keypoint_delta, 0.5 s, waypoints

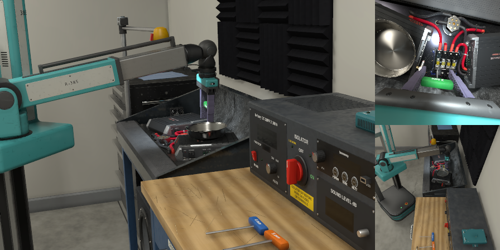R 55 430 2054, -4 100 8, -26 -9 96, 75. Camera 1340, -1 22 98, 100 5 0

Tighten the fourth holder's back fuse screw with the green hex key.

R500502500427495525578504478
